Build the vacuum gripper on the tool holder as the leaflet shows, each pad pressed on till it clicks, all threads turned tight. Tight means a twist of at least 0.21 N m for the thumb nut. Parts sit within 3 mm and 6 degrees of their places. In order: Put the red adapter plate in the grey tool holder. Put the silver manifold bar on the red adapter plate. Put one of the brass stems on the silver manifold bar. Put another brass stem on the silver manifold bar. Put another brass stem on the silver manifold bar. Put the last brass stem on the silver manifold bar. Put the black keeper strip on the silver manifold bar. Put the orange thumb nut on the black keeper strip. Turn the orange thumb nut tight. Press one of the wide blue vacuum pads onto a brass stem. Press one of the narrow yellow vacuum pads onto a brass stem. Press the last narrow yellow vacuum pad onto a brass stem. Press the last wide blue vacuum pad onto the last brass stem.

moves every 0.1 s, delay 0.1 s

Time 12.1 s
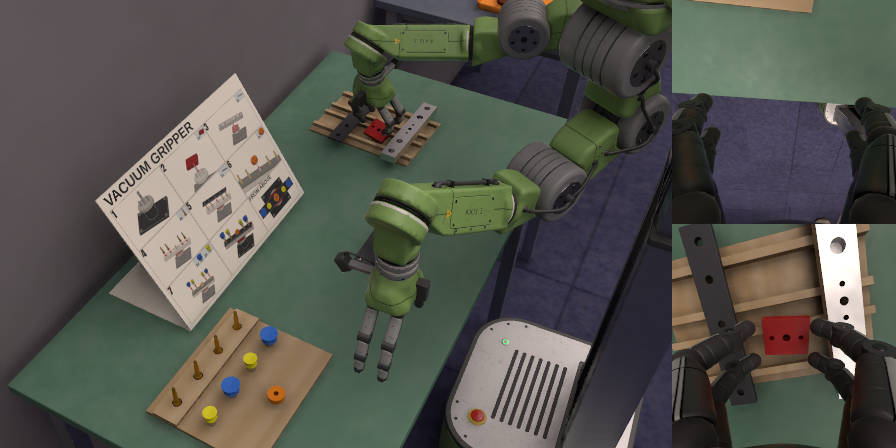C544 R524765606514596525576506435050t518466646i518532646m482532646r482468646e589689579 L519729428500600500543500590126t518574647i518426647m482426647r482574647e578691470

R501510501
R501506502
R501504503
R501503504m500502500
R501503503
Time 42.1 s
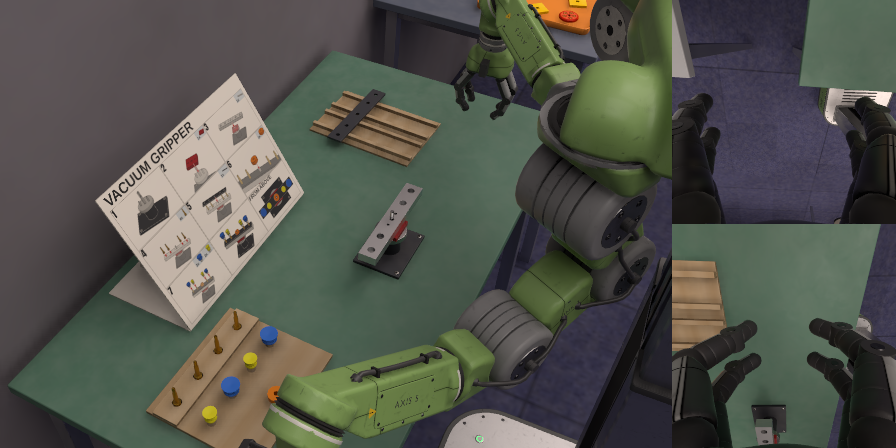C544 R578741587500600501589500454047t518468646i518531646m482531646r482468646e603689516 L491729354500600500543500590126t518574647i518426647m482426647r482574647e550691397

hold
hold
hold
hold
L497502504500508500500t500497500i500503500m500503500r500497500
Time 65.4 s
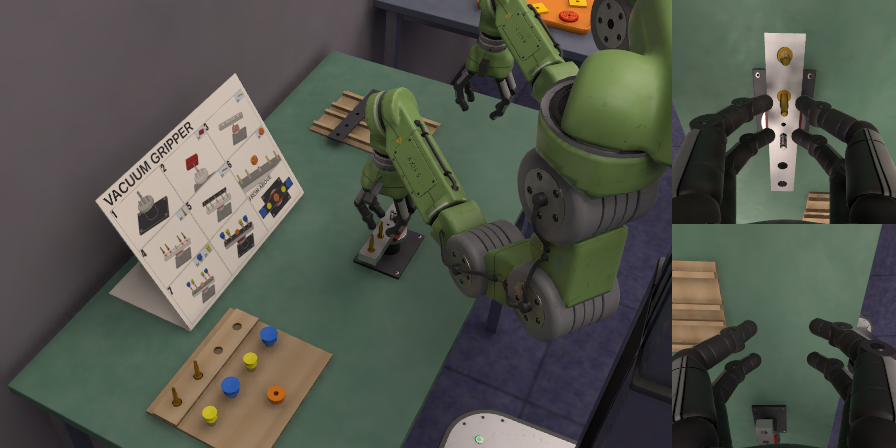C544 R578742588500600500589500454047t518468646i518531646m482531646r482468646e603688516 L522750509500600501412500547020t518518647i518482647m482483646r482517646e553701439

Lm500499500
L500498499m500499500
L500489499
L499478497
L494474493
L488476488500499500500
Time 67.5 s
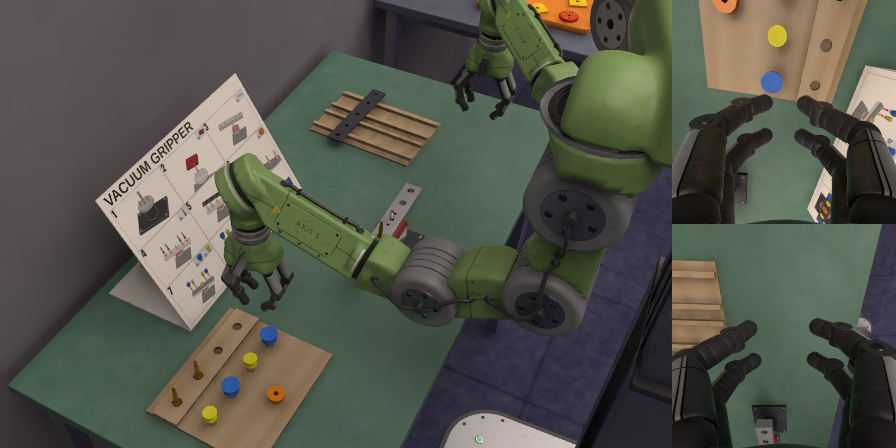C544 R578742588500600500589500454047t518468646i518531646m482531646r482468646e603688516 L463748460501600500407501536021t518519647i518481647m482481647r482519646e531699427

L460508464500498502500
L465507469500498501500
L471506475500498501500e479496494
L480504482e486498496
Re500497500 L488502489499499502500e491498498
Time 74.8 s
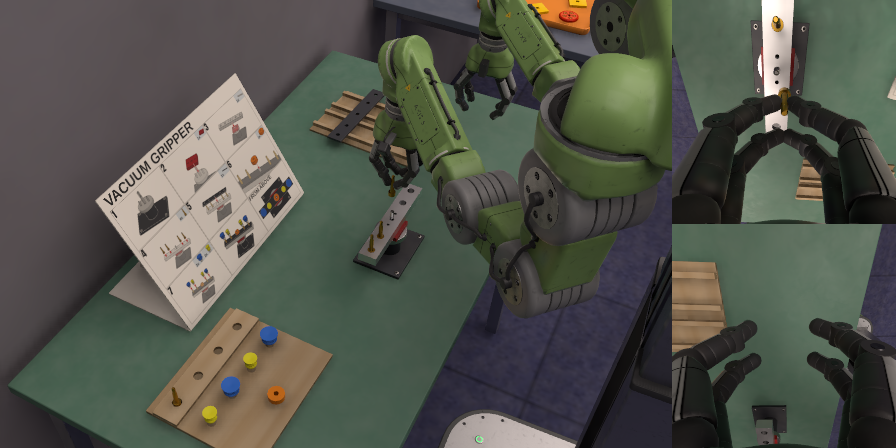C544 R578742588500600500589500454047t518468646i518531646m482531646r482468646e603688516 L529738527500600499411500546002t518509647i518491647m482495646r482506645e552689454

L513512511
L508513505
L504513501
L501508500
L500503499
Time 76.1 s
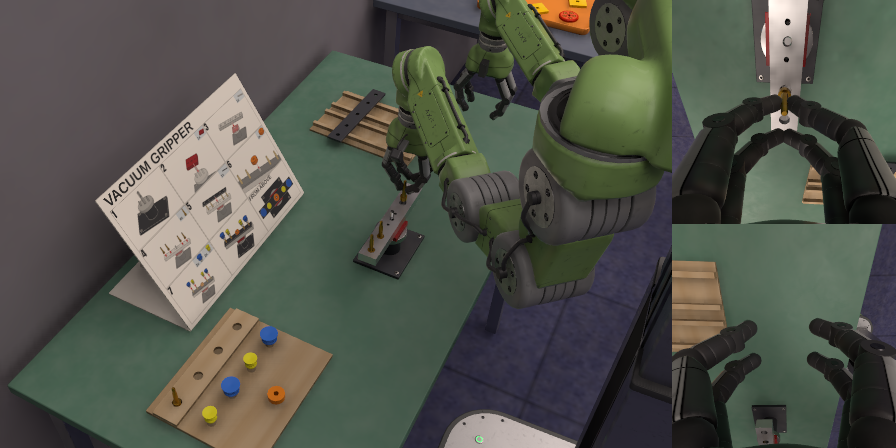C544 R578742588500600500589500454047t518468646i518531646m482531646r482468646e603688516 L534745532500600500412500547002t518509647i518491647m482495646r482506645e554692457

L500499499
hold
L500500499
L500501500
L500503500
L500505499
L501506499
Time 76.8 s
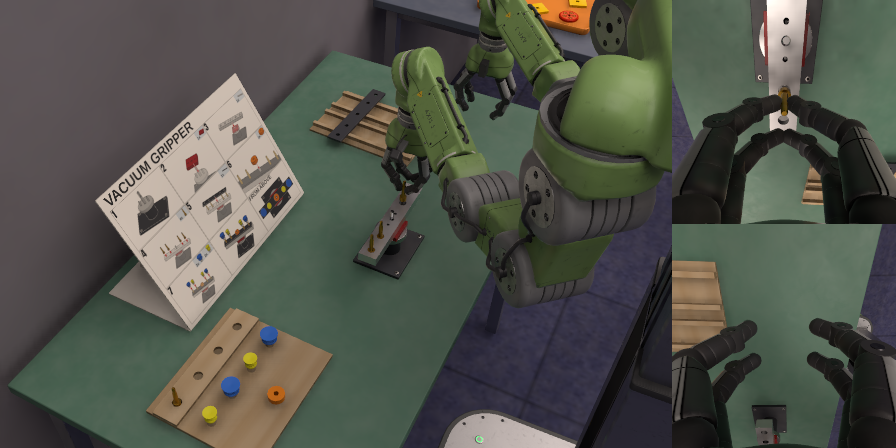C544 R578742588500600500589500454047t518468646i518531646m482531646r482468646e603688516 L534746532500600500412500547002t518509647i518491647m482495646r482506645e554692458

L501505499
L501505498
L500506498
L500505499
hold
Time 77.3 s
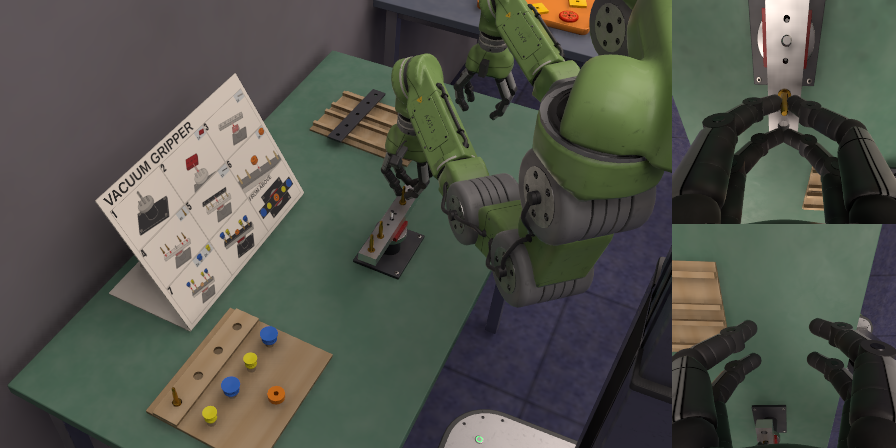C544 R578742588500600500589500454047t518468646i518531646m482531646r482468646e603688515 L534750532500600500412500547002t518509647i518491647m482495646r482506645e554694457

hold
L501499498
hold
Lt500494498i500510496m500507497r500493497
Lt500499500i500501500m500501500r500499500
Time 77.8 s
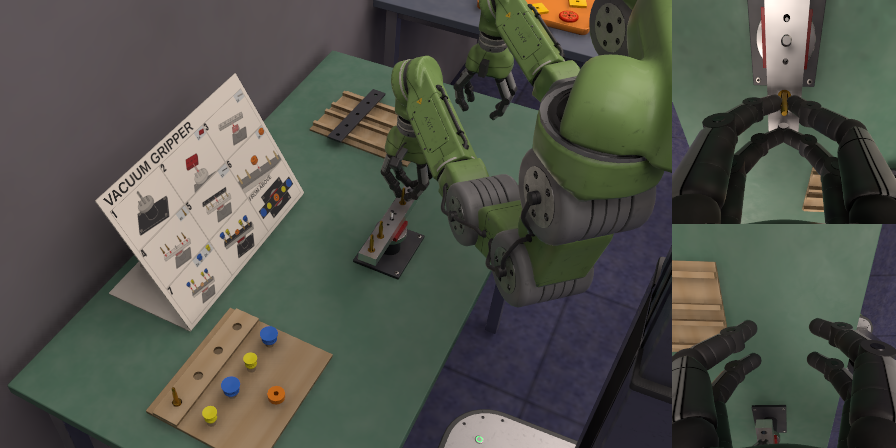C544 R578742588500600500589500454047t518468646i518531646m482531646r482468646e603688516 L534750532500600500412500547002t518509647i518491647m482495646r482506645e554694457

Lt500501500i500499500m500499500r500501500
Lt500501500i500498500m500499500r500501500
Lt500502499i500498499m500498499r500502499
Lt500503499i500498499m500498499r500502499
Lt500508499i500493499m500490500r500509500
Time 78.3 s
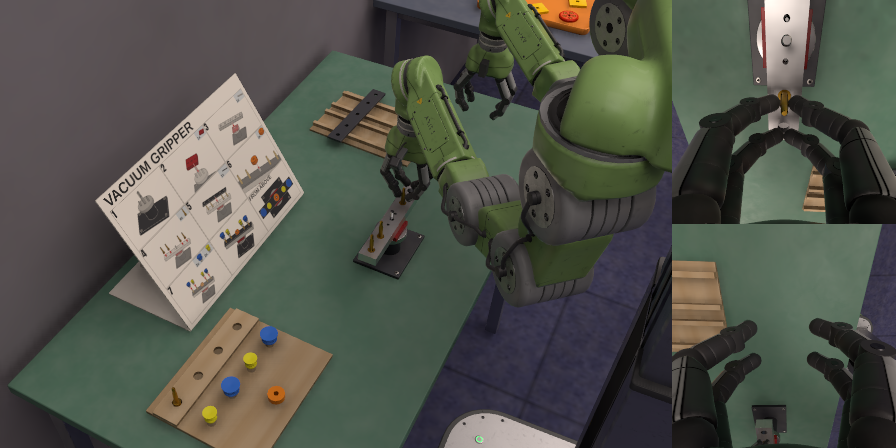C544 R578742588500600500589500454047t518468646i518531646m482531646r482468646e603688516 L534750532500600500412500547008t518512647i518488647m482492646r482508645e554694457

Lt500507500i500493500m500490501r500510501
Lm500491501
hold
L500494499
L500484499
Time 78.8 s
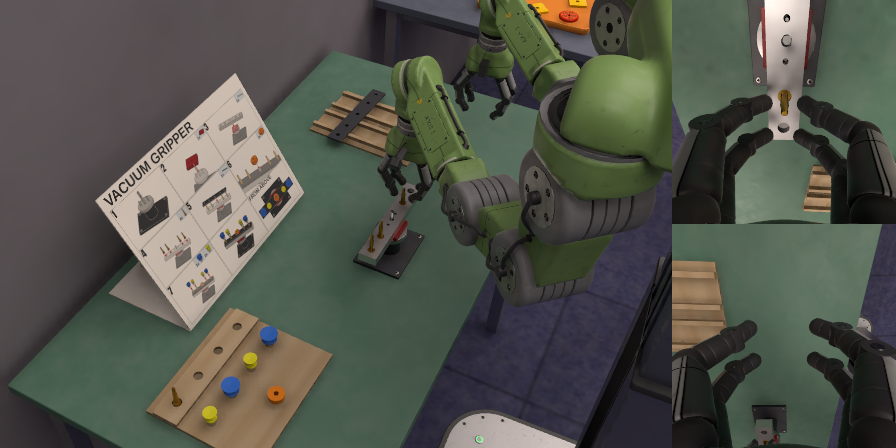C544 R578742588500600500589500454047t518468646i518531646m482531646r482468646e603688516 L534750532500600500412500547022t518519646i518481647m482482646r482518646e554694457

L498477496r500501500
L494475491
L488479485500499500500
L482487480500498500500
L476494474499497500500
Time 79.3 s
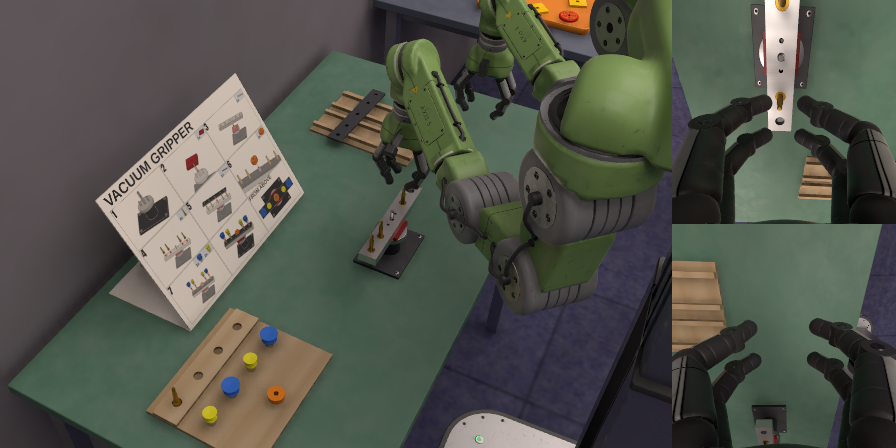C544 R578742588500600500589500454047t518468646i518531646m482531646r482468646e603688516 L530739528500600501411500546022t518519646i518481647m482481647r482519646e553691455

L470498467499497500500
L466500463500497500500
L464500461500497500500
L464500461499496500500
L464501460499496500500
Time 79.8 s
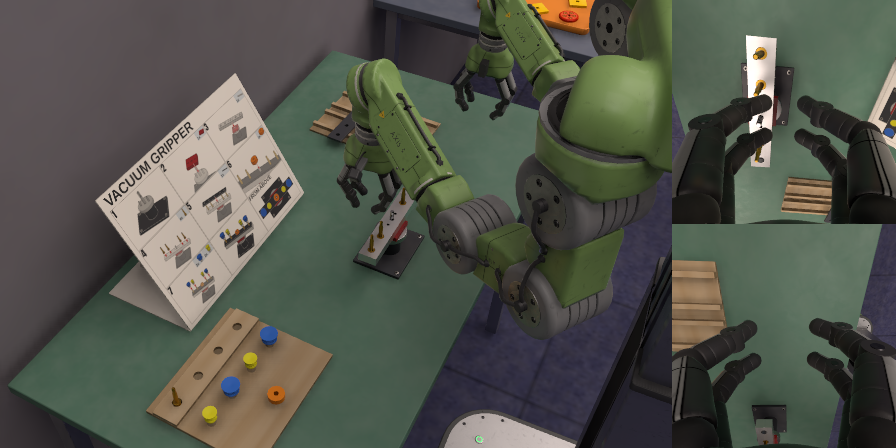C544 R578742588500600500589500454047t518468646i518531646m482531646r482468646e603688516 L512739510500600501409500540022t518519646i518481647m482481647r482519646e549693444

L464502461499497500500
L464505461499497500500
L464506461500496501500
L464507460500496501500
L464507461500496501500
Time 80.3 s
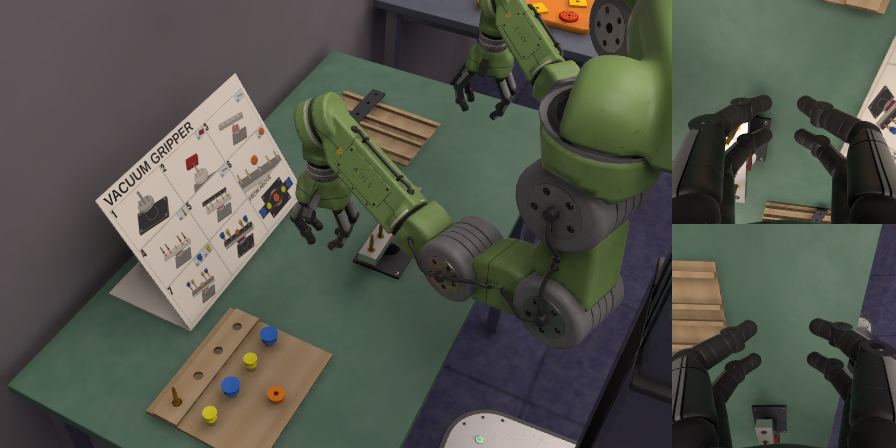C544 R578742588500600500589500454047t518468646i518531646m482531646r482468646e603688516 L492741489501600501406500534022t518519646i518481647m482481647r482519646e544696435

L464507461499496501500
L465507461499497501500
L465507461500497501500
L464507461500496501500
L464507461500496500500
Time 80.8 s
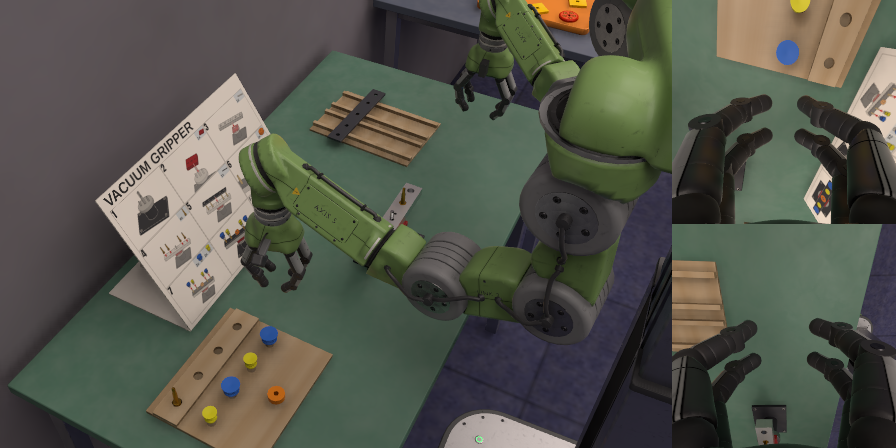C544 R578742588500600500589500454047t518468646i518531646m482531646r482468646e603688516 L472745468500600500404500527022t518519646i518481647m482481647r482519646e537698429

L464507461500496501500
L464507461499497501500
L464507462499497501500
L464507462500496501500
L465507461500496501500
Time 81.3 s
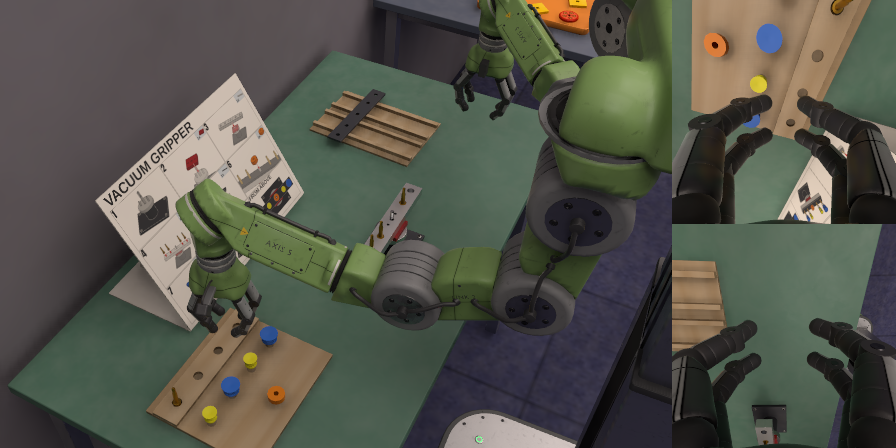C544 R578742588500600500589500454047t518468646i518531646m482531646r482468646e603688516 L453749449501600500402501522022t518519646i518481647m482481647r482519646e525697424

L466506463500496501500
L469506467500497502500
L474505472499498502500
L481503480499498501500
L488501488
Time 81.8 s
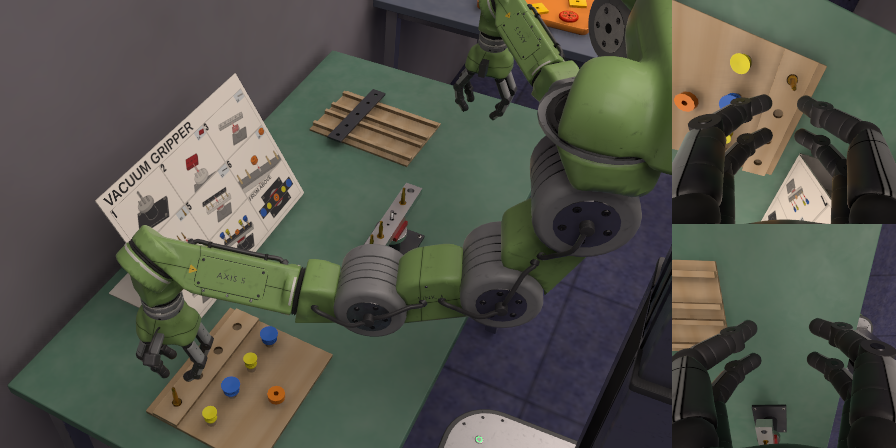C544 R578741588500600500589500454047t518468646i518531646m482531646r482468646e603688516 L434753429501600500401501515022t518519646i518481647m482481647r482519646e511693418

L495500494
L499499497
hold
hold
hold
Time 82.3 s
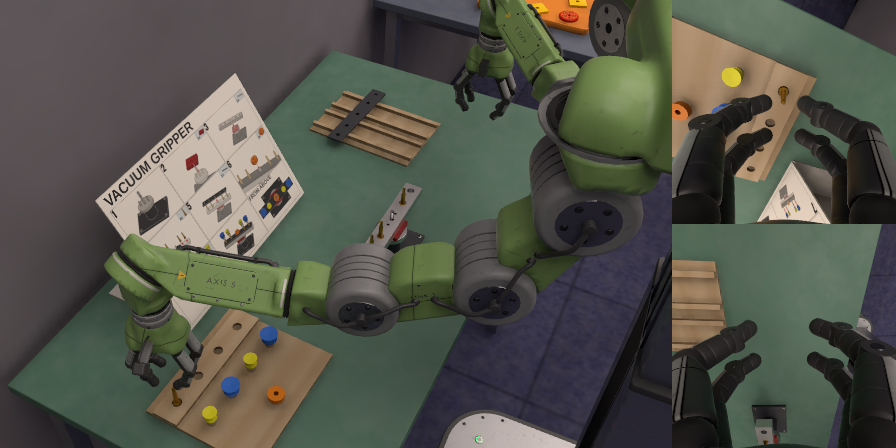C544 R578742588500600500589500454047t518468646i518531646m482531646r482468646e603688515 L432754427500600500401500515022t518519646i518481647m482481647r482519646e508691417

hold
hold
L501499501
L501499502
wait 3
L502507503
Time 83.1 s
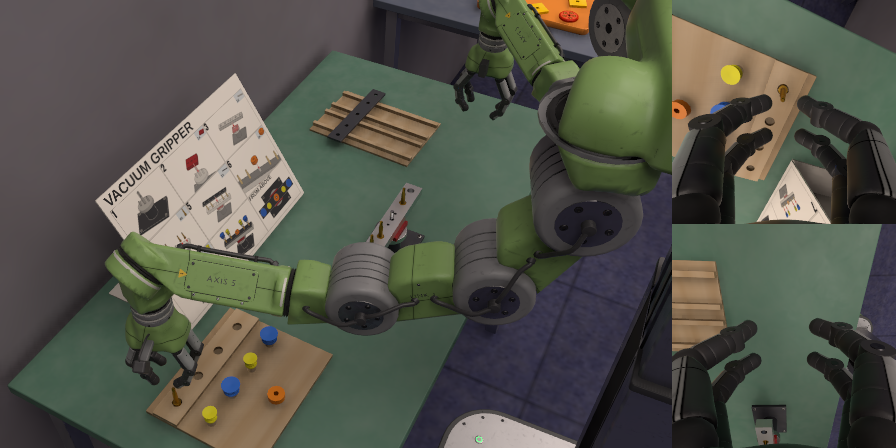C544 R578742588500600500589500454047t518468646i518531646m482531646r482468646e603688516 L432754428500600500401500515022t518519646i518481647m482481647r482519646e508691417

L503515506
L503522506
L502524505500499501500
L502521503
L502515501
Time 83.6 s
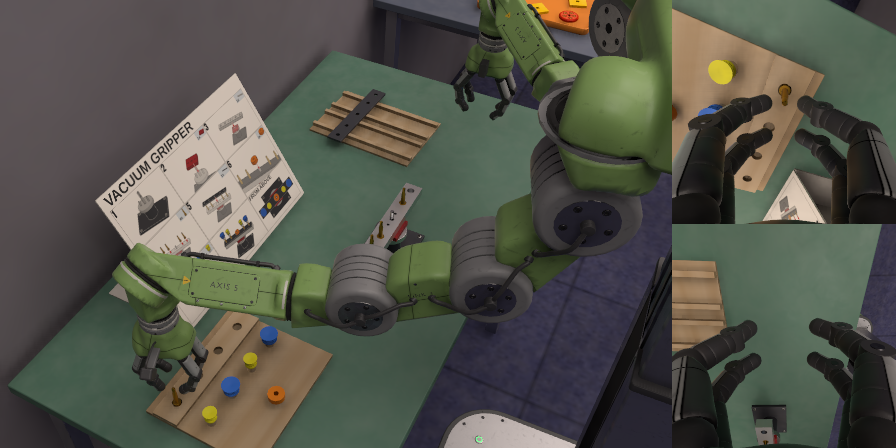C544 R578742588500600500589500454047t518468646i518531646m482531646r482468646e603688516 L432763430500600500401500514022t518519646i518481647m482481647r482519646e508693418

L501508499
L501502499
hold
hold
L501500500501500500500t500495500i500505500m500505500r500496500
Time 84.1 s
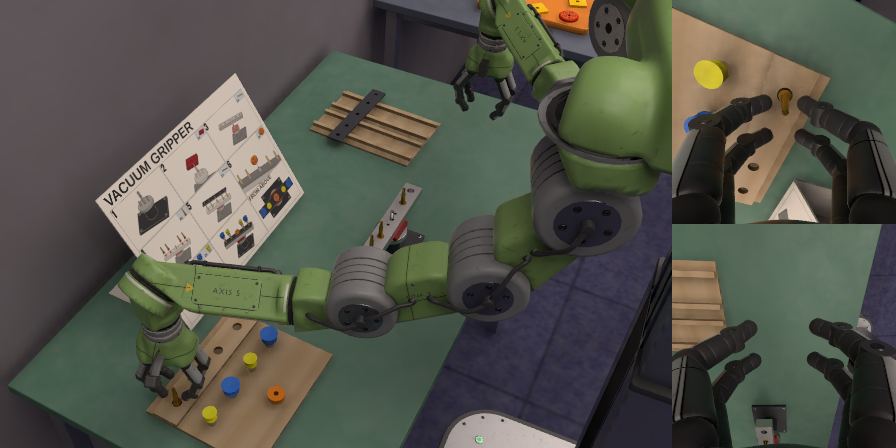C544 R578741588500600500589500454047t518468646i518531646m482531646r482468646e603688516 L432767430500600500401500514022t518519646i518481647m482481647r482519646e508694418

L501500501
Lt500495500i500505500m500505500r500496500
Lt500495500i500505500m500505500r500496500
Lt500495500i500505500m500505500r500496500
Lt500495500i500505500m500505500r500496500
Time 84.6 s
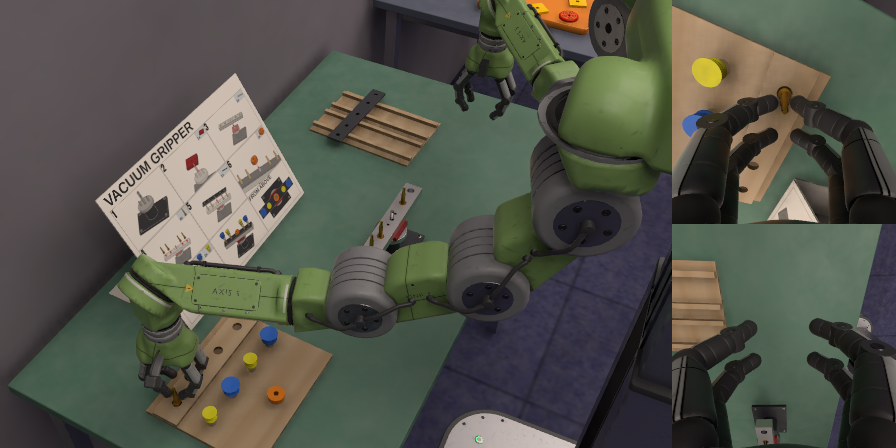C544 R578742588500600500589500454047t518468646i518531646m482531646r482468646e603688516 L432768431500600500401500514009t518512646i518487647m482487647r482514646e508694418

Lt500495500i500505500m500505500r500496500
Lt500501500i500501499m500505500r500496500
Lm500505500r500496500
Lt500501499r500495500
Lr500495500
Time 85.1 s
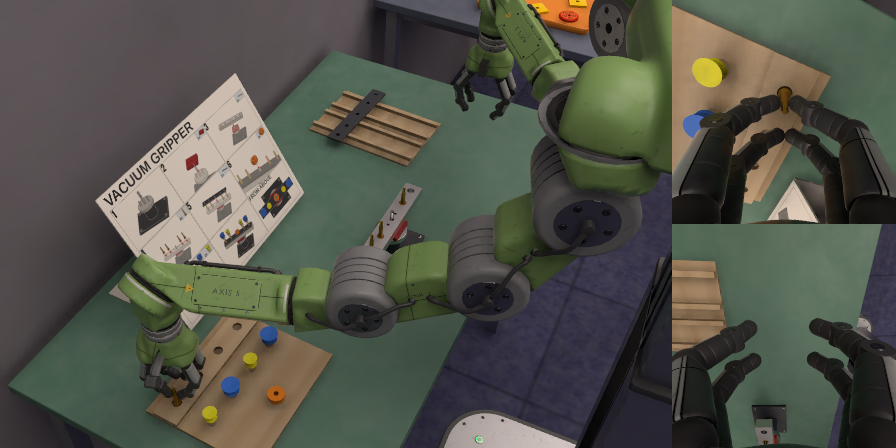C544 R578742588500600500589500454047t518468646i518531646m482531646r482468646e603688516 L433767431500600500401500514006t518511647i518489647m482494647r482509646e508694418

Lt500495498i500506498m500506497r500495497
Lt500491496i500512495m500513493r500490494
L501498499t500488495i500517492m500518490r500485491
L501489499
L501480500m500516492
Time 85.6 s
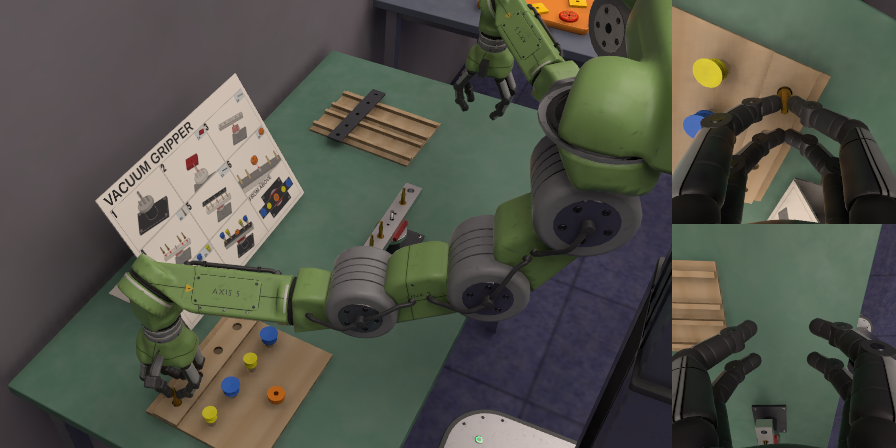C544 R578742588500600500589500454047t518468646i518531646m482531646r482468646e603688516 L432767431500600500401500514003t518510646i518491646m482496646r482507646e508694418

L501478500r500486493
L501480500
L501487499
L502496499500500500500
hold
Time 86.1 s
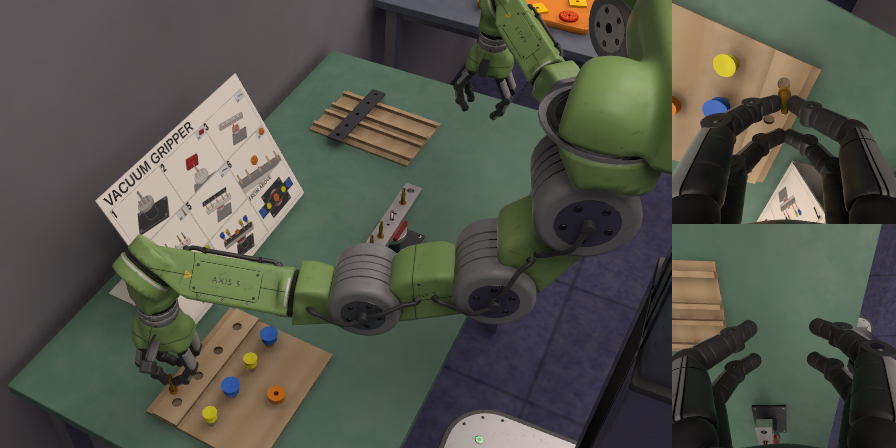C544 R578742588500600500589500454047t518468646i518531646m482531646r482468646e603688516 L432758431500600501401499514003t518509646i518491646m482496646r482507645e509692418

hold
L504498504
L510496510500501500500
L518493517500502500500
L525491524500502500500
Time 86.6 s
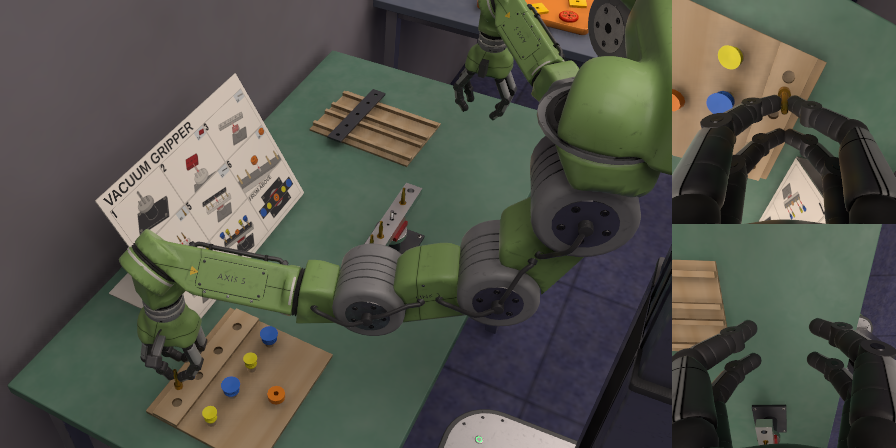C544 R578742588500600500589500454047t518468646i518531646m482531646r482468646e603688516 L435757434499600500401499515003t518509646i518491646m482496646r482507645e511693419

L531489531500503500500
L535488536500503499500
L536487538500503499500
L537487538500504499500
L537488537500504499500
